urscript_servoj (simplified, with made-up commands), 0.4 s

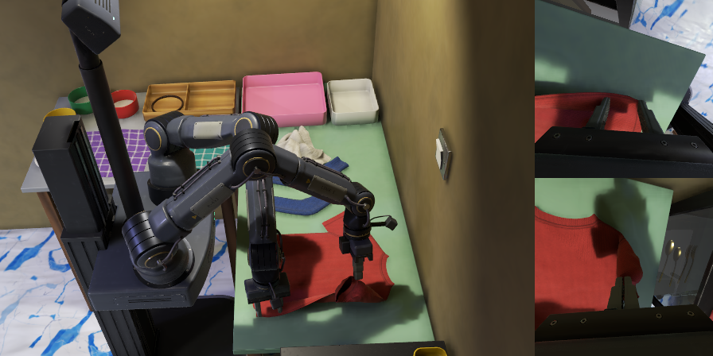R joints -24 58 -24 77 -20 55 13, 569 -183 108, 2 -29 -96, 15 -94 29, 2. L joints -38 80 25 78 -51 53 9, 331 -220 19, 0 0 -100, -98 -18 0, 45. Torso joints 536. Base. Camera 391 -1149 1368, -3 73 -68, 100 -2 -6
right: servoj([-0.4122, 1.0042, -0.4224, 1.3379, -0.3511, 0.9621, 0.2184])
right: rq_move(251)
left: servoj([-0.6675, 1.3963, 0.4282, 1.3687, -0.8829, 0.9193, 0.1530])
left: rq_move(150)
set_torso([0.536])
set_base([0.000, 0.000, 0.0000])

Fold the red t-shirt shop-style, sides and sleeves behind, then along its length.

right: rq_move(245)
left: servoj([-0.6660, 1.3989, 0.4250, 1.3706, -0.8848, 0.9139, 0.1542])
set_base([0.000, 0.000, -0.0003])
